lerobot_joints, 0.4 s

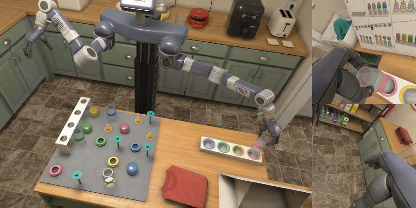R joints -8 107 46 96 -77 -115 -57, 400 -412 405, 0 0 -100, 91 -42 0, 96, tips 15 -12 123, 21 106 124, 4 106 125, -13 107 122, -28 104 102. L joints 88 85 -61 36 62 -66 2, 323 829 186, 0 -1 -100, -53 -85 1, 37, tips 15 -21 124, 24 -72 125, 6 -72 125, -10 -42 56, -22 -41 51. Torso joints 613. Base. Camera 1143 461 1113, -66 -19 -73, -34 94 7
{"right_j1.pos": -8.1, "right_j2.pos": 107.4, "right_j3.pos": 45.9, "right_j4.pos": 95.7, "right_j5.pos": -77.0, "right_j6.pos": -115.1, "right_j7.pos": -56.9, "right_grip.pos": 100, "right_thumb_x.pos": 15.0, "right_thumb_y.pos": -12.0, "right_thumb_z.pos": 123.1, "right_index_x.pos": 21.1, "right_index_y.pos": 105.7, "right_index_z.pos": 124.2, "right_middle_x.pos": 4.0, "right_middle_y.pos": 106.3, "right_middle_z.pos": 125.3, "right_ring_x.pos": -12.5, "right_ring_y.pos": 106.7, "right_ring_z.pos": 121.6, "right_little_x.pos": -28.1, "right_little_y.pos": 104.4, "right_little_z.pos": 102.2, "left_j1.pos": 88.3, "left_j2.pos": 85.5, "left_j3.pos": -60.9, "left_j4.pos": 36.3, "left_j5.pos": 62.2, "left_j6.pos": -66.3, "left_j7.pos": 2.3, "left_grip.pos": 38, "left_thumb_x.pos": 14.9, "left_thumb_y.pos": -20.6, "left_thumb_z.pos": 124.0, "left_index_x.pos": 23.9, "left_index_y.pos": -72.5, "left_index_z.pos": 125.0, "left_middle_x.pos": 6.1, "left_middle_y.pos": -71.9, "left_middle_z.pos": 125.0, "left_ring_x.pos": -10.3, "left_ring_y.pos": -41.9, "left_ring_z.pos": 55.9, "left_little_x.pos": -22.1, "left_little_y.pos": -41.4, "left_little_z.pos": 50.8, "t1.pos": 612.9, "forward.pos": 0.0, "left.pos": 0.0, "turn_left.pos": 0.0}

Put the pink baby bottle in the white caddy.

{"right_j1.pos": -8.1, "right_j2.pos": 107.4, "right_j3.pos": 45.9, "right_j4.pos": 95.7, "right_j5.pos": -77.0, "right_j6.pos": -115.0, "right_j7.pos": -57.0, "right_grip.pos": 100, "right_thumb_x.pos": 14.9, "right_thumb_y.pos": -12.0, "right_thumb_z.pos": 123.1, "right_index_x.pos": 21.1, "right_index_y.pos": 105.6, "right_index_z.pos": 124.3, "right_middle_x.pos": 3.9, "right_middle_y.pos": 106.3, "right_middle_z.pos": 125.3, "right_ring_x.pos": -12.6, "right_ring_y.pos": 106.7, "right_ring_z.pos": 121.6, "right_little_x.pos": -28.2, "right_little_y.pos": 104.3, "right_little_z.pos": 102.2, "left_j1.pos": 88.1, "left_j2.pos": 82.4, "left_j3.pos": -61.4, "left_j4.pos": 35.9, "left_j5.pos": 59.9, "left_j6.pos": -63.1, "left_j7.pos": 3.6, "left_grip.pos": 23, "left_thumb_x.pos": 18.0, "left_thumb_y.pos": -45.7, "left_thumb_z.pos": 118.0, "left_index_x.pos": 22.4, "left_index_y.pos": -59.4, "left_index_z.pos": 122.1, "left_middle_x.pos": 5.5, "left_middle_y.pos": -60.4, "left_middle_z.pos": 121.1, "left_ring_x.pos": -10.5, "left_ring_y.pos": -42.1, "left_ring_z.pos": 55.8, "left_little_x.pos": -21.7, "left_little_y.pos": -41.4, "left_little_z.pos": 50.7, "t1.pos": 613.0, "forward.pos": -0.2, "left.pos": 0.1, "turn_left.pos": 0.0}
